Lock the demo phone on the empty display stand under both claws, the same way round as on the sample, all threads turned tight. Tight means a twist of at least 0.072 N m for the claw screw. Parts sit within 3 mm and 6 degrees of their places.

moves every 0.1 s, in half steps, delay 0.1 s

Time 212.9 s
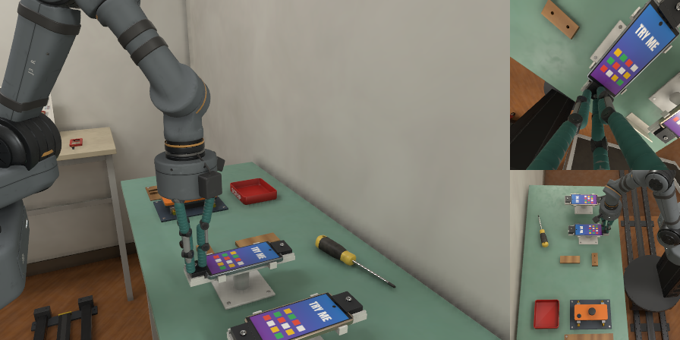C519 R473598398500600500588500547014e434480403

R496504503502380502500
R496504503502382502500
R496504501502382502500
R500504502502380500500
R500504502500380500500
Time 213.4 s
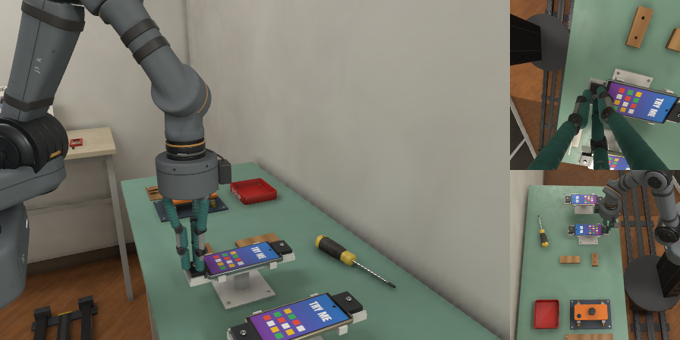C519 R473598398500600500496500600014e435479402

R502504502500380500500
R500504502500380502500
R500504500500382502500
R500504498500380502500
R502504500500380502500
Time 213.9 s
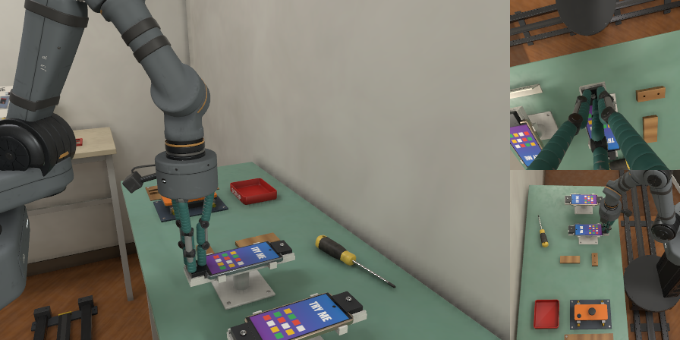C519 R473598398501600500408501540014e437478400

R500504500500382502500
R498504502502388502486
R496504501500432502500
R498504502500484500500
R500502502500546500500
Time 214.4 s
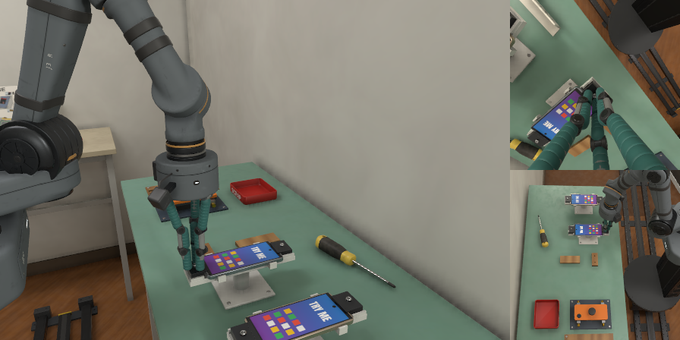C519 R473598398500600500410500456009e438477399

R500502502500596500500
R500502502498616500500
R500502502498620500500
R500502502500622500500
R500502502500624500500
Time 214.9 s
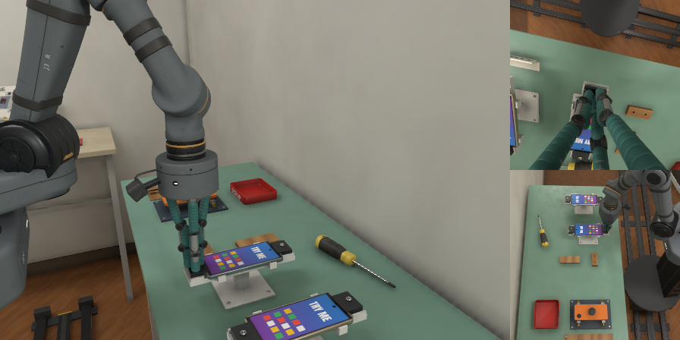C519 R473598398500600500410500543008e437478400

R500502502500624500500e491510510
R500502502498620500500
R500502502498620500500
R500502502500622500500
R500502502500622500500
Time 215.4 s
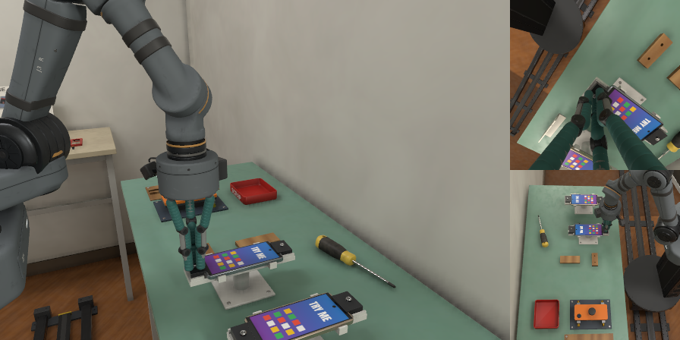C519 R473598398500600500500500600008e435479402

R500502502500622500500
R500502502498622500500
R500502502498620500500
R500502502498620500500
R498502502500622500500
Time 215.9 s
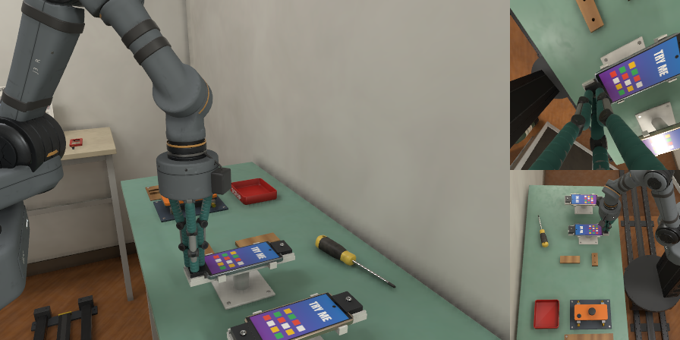C519 R473598398500600500590500543008e434480402

R498502502500622498500
R500502502498622500500
R500502502498622500500
R500502502500620500500
R500502502500620500500
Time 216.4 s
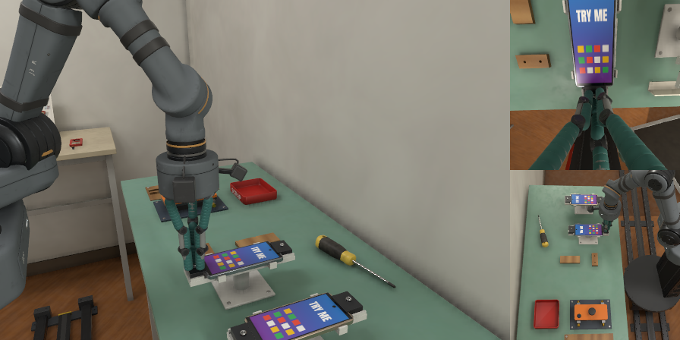C519 R473598398500600500577500437008e433481403

R500502502498614500500
R500502502500574500500
hold
hold
hold
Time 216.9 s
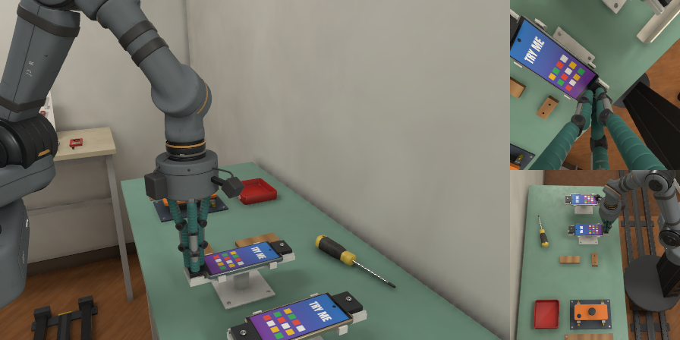C519 R473598398500600500524500403008e433481403

R500502502500502500510
R500502502500496500506
R500502502500454500500
R500504502502406502500
R498504502502384502500
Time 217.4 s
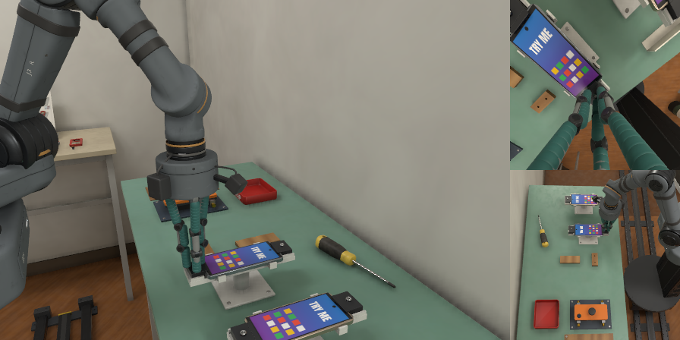C519 R473598398500600500556500417014e433481403

R500504500502382500500e500500498
R501504504502380500500
R503504506502380502500
R503504504500380502500
R501504504502382502500
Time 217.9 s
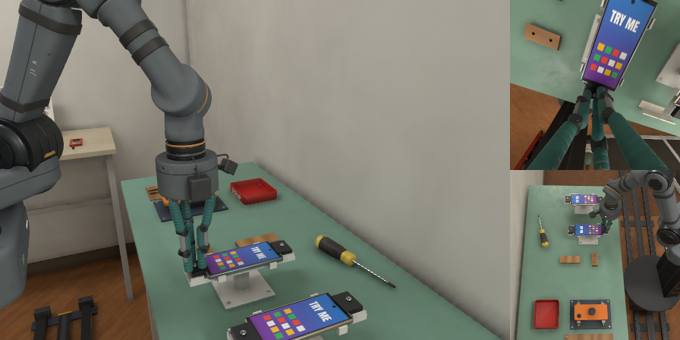C519 R473598397500600499599500515014e434480403

R499504504502382502500
R498504502502380500500
R498504502502382500500
R500504500500380500500
R500504502500380502500
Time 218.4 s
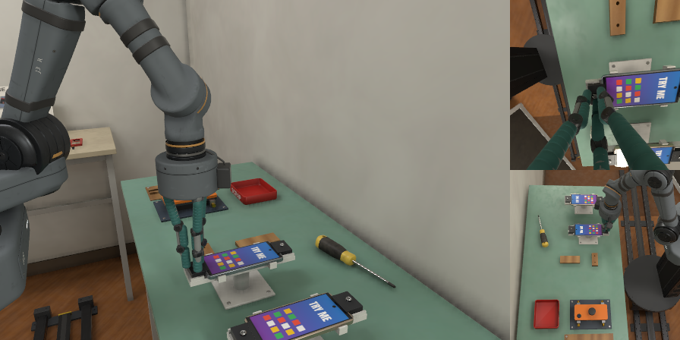C519 R473598398501600500530500596014e435479402

R498504502502382502500e504502499
R498504500502380502500
R498504500500382500500
R502504502500382500500
R500504502500380502500
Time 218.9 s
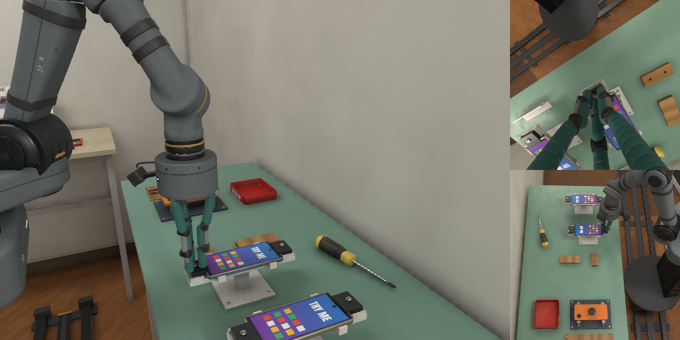C519 R473598398501600500427501568014e436478401

R498504500500380502500
R498504500502382502500
R498504500502382502500
R496504501500390502486
R498504502500430500500
